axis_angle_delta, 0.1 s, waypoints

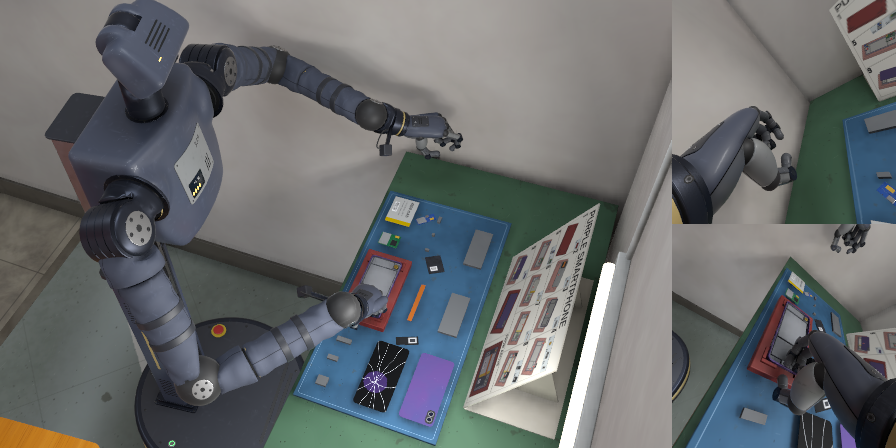R 458 -28 24, 1 3 -100, 22 98 3, 5, tips 17 31 106, 19 59 102, 7 44 74, -9 40 66, -21 39 59. L 567 397 151, 43 15 -89, -86 -23 -46, 13, tips 17 -27 106, 17 -66 108, 7 -44 74, -10 -40 66, -22 -39 60. Camera 719 -955 1548, -20 60 -78, 96 26 -5

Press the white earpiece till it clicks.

right position: -0.3 -0.6 0.2; rotation: -0.89 0.45 0.06 2.0; gripper: 0.9; thumb: 0.0 0.0 0.0; index: -0.3 0.8 1.1; middle: -0.1 -0.1 0.0; ring: 0.0 0.0 0.0; little: 0.0 0.0 0.0
left position: 0.2 0.0 -0.1; rotation: 0.11 0.98 0.14 0.2; gripper: 1.2; thumb: 0.0 -0.1 0.0; index: 0.0 0.0 0.0; middle: 0.0 0.0 0.0; ring: 0.0 0.0 0.0; little: 0.0 0.0 0.0
